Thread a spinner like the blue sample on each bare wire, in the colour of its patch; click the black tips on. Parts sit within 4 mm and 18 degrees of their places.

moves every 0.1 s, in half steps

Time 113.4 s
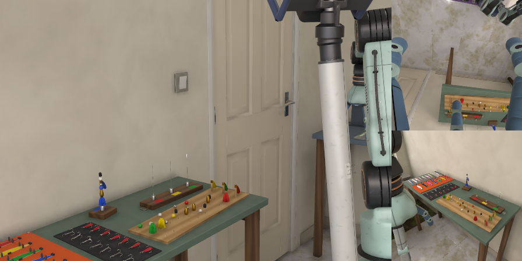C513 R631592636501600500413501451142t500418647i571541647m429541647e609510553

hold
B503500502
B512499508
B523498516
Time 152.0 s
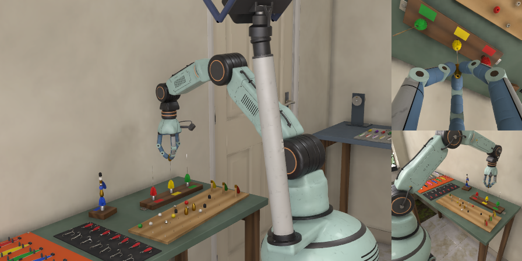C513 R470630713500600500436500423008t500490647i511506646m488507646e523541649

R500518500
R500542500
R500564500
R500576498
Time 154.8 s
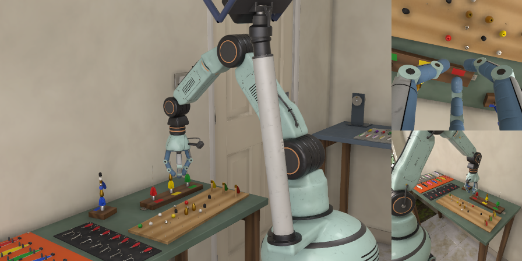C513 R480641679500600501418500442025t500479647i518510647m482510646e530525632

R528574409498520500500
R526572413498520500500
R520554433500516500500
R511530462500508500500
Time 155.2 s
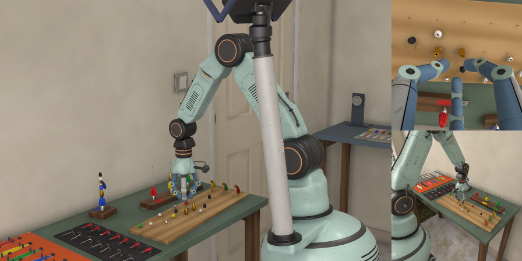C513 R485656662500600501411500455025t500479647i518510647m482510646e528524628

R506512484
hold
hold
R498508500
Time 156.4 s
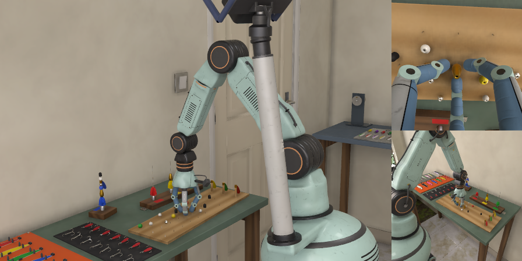C513 R485666659500600500411500455023t500481647i517510647m483510646e523530632

R500504500t500506500i495497500m504498500
Rt500506500i495497500m504497500
Rt500506500i495497500m504497500
Rt500501499i499499499m504497500
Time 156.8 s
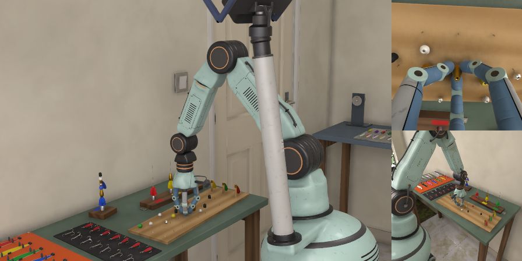C513 R485667659500600500411500455011t500487648i512507648m487507647e522530632

Rt500504497i496497497m503498498
R500500500t500507496i492495495m507496496
R500494500t500509496i490494495m508496495
R498480502
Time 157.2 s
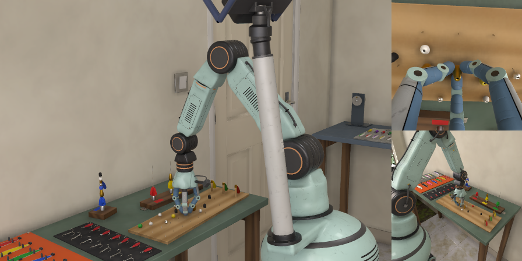C513 R485666659500600500411500455010t500488647i511507647m488507647e523529632

R490454510t500507497
R479428523
R461414541
R447414555
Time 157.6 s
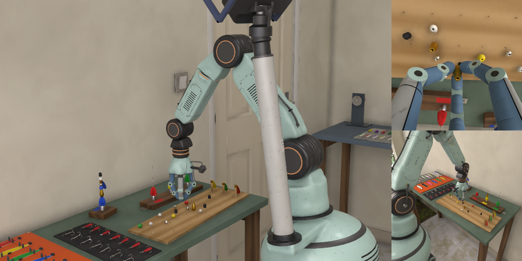C513 R480652664500600500411500455010t500488647i511507647m488507646e527525629

R440416564
R438418568
R436426570
R432434574
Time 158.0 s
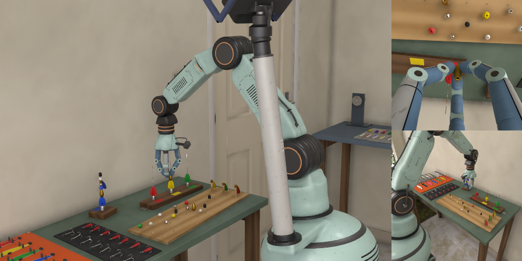C513 R467635679500600500411500455010t500488647i511507647m488507646e526527631

R430456574
R436478568
R455492549
R477498527
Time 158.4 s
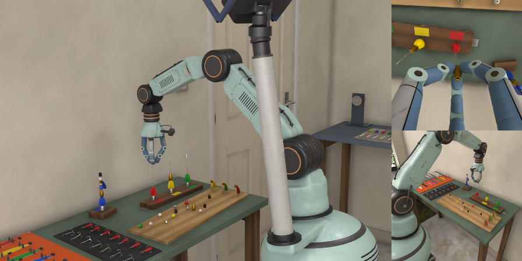C513 R455628693501600500410501456010t500488647i511507647m488507646e518538639

R490500508
hold
hold
hold
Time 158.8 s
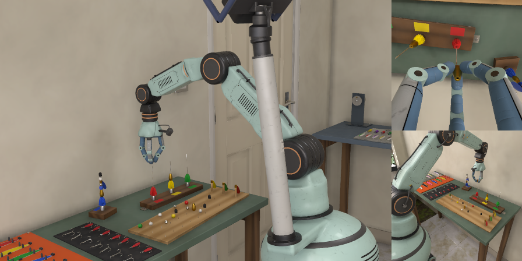C513 R454628694500600500410500455010t500488647i511507647m488507646e517539640

R502504500
R502508500
R502510502
R500510502
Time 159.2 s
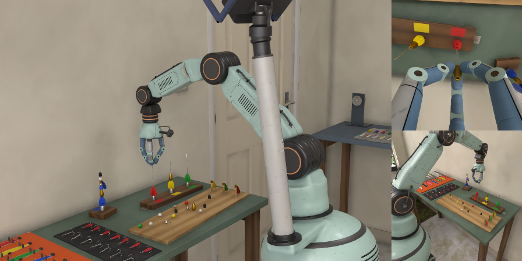C513 R454630694500600500410500455010t500488647i511507647m488507646e517539640

R500510500
R500512498
R500520498
R500532500
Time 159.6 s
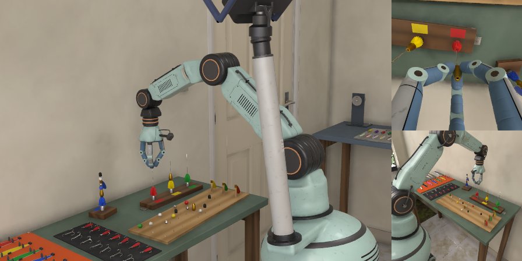C513 R454633694500600500410500455010t500488647i511507647m488507646e516540640

R500550502
R500566500
R500568500
R500562500
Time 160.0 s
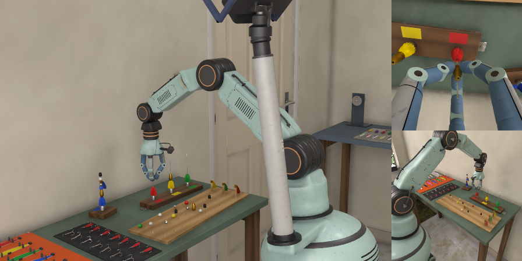C513 R454647694500600500410500455010t500488647i511507647m488507646e514544643

R500542500
R500522500t500505498i493495496m506496497
R500508500t500502499i498498499m502499499
R500504500t500499500i501501500m499501500
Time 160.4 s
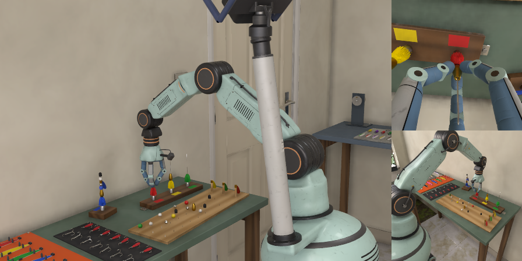C513 R454651694500600500411500455011t500487647i512507647m488507646e512547644

Rt500497500i503502500m497502500
Rt500495500i504503500m496502500
Rt500493500i506503500m494503500
Ri504502500m497502500
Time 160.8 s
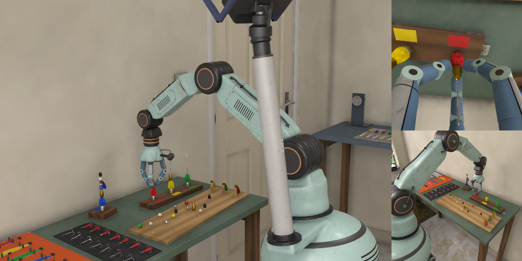C513 R454652694500600500411500455023t500481647i517510647m483510646e512547644

Rm498501500
R500496500
R500486500
R500462500
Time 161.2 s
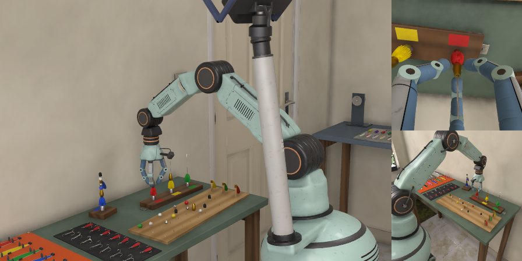C513 R454649694500600500410500455025t500479647i518511647m482510646e513546644

R500434500
R500412500
R502404498
R516418490498506500500
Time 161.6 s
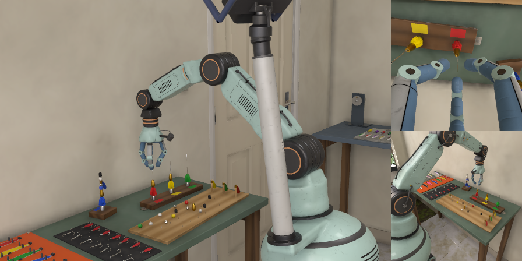C513 R454631693500600500410500456025t500479647i518511647m482510647e517540640

R533444479498516500500
R555488465500524500500
R575530452500532498500
R585556446500536498500
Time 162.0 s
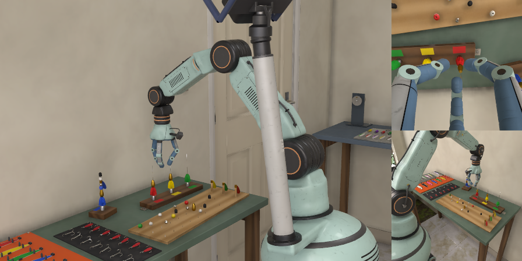C513 R467631685500600500403500475025t500479647i518511647m482510647e525529634

R583568448500536498500
R581576448500534500500
R579576450500534500500
R573574452498532498500
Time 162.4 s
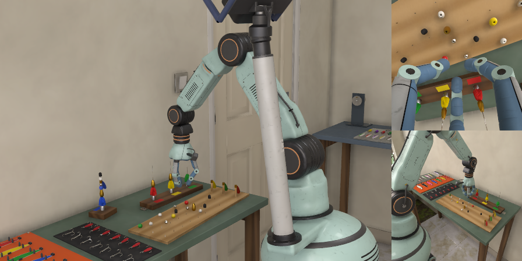C513 R484647674499600501400499500025t500479647i518511647m482510647e531524631

R563572458498526498500
R541554475500518500500
R520532487500510500500
R506514496
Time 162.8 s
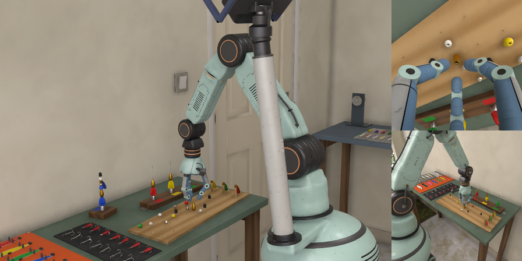C513 R492657669500600500401500512025t500479647i518511647m482510647e531525632

hold
hold
R500506500
R500516500
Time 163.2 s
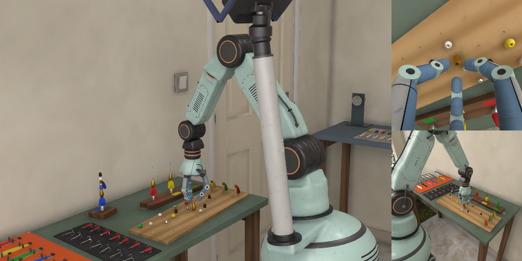C513 R492658669500600500401500512025t500479647i518511647m482510647e530525632

R498524498
R498530498
R500530500
R502528500
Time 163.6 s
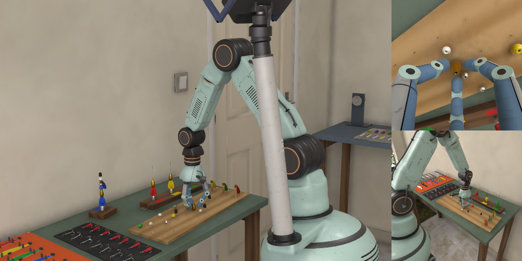C513 R492665669500600500401500512025t500479647i518511647m482510647e527528635

R500518500
R500510500t500506499i495497499m504498500
R500506500
Rt500506500i495497500m504497500
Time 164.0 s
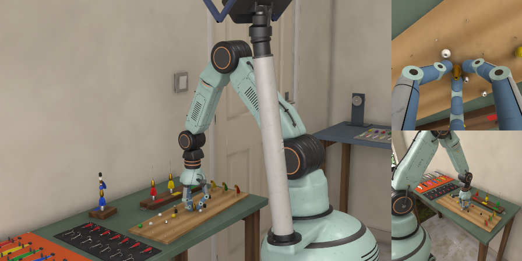C513 R492667669500600500401500512017t500485646i514509646m485509647e526530636

Rt500504500i496497500m504497500
Rt500504500i496497500m504497500
Rt500501500i495497500m505498500
Rt500502499i497498498m503498498
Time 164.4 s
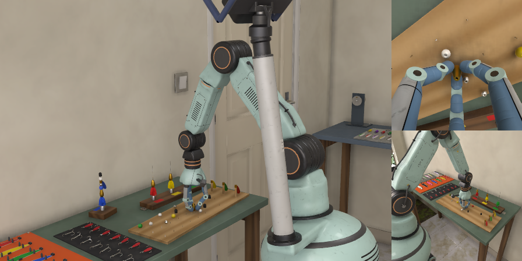C513 R492667669500600500401500512011t500486647i512507648m488507648e526530636

Rt500506497i493496496m507496496
R500492502t500508496i492495495m508495495
R500478504
R498450516
